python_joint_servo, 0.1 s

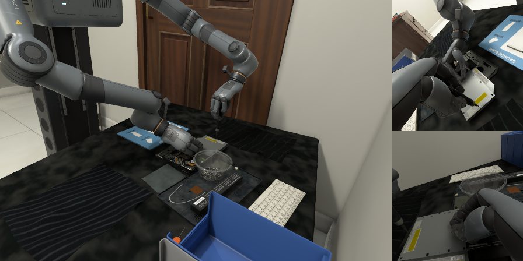R joints 35 13 -81 75 150 44 -26, 470 158 533, 25 74 -63, 95 -32 1, 0, tips 17 42 123, 24 54 125, 6 44 71, -13 41 63. L joints 22 59 -37 92 99 -70 -81, 482 273 625, 0 -1 -100, 13 99 -1, 8, tips 17 -34 123, 25 -58 124, 6 -59 124, -14 -43 56. Torso joints 526. Base. Camera 883 -468 960, -50 74 -44, 81 59 7
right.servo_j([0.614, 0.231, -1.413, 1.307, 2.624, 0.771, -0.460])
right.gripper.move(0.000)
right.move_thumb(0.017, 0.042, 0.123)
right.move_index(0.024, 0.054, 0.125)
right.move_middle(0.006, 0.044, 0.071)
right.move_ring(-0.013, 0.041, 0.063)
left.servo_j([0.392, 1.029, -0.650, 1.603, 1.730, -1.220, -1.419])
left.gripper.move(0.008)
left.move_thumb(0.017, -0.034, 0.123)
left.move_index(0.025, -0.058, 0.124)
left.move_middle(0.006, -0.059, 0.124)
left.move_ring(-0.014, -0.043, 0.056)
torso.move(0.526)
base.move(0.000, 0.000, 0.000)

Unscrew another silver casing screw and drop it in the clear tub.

right.servo_j([0.614, 0.229, -1.413, 1.303, 2.622, 0.769, -0.459])
right.move_thumb(0.016, 0.043, 0.122)
right.move_index(0.024, 0.052, 0.125)
right.move_middle(0.006, 0.044, 0.072)
left.servo_j([0.559, 0.919, -0.733, 1.408, 1.750, -1.540, -1.848])
left.gripper.move(0.000)
left.move_thumb(0.021, -0.071, 0.105)
left.move_index(0.023, -0.040, 0.116)
left.move_middle(0.006, -0.040, 0.113)
left.move_ring(-0.013, -0.042, 0.057)
